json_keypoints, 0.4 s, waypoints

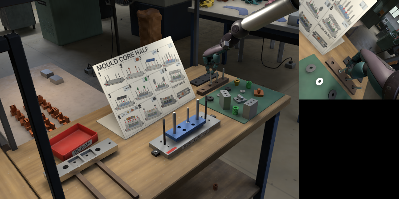R 724 0 93, 1 0 -100, 86 51 1, 0, tips 14 37 124, 16 55 127, 7 43 68, -10 40 61, -21 40 55. Base. Camera -263 855 702, 76 -41 -50, -50 -87 -6
{"arm": {"points": [723.3, -0.3, 213.3, 715.6, -5.2, 93.2, 732.8, 5.0, 93.4], "thumb": [14.2, 36.9, 124.4], "index": [16.3, 55.0, 126.5], "middle": [6.7, 43.1, 68.1], "ring": [-9.6, 39.8, 60.6], "little": [-20.8, 40.2, 54.9]}, "base": [0.0, 0.0, 0.000]}

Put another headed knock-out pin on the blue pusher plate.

{"arm": {"points": [690.8, 40.7, 300.1, 683.0, 35.9, 180.1, 700.3, 46.1, 180.2], "thumb": [15.8, 45.9, 122.1], "index": [18.0, 44.4, 123.2], "middle": [6.7, 44.2, 65.3], "ring": [-9.6, 40.8, 57.8], "little": [-20.8, 41.2, 52.3]}, "base": [0.0, -0.1, 0.000]}
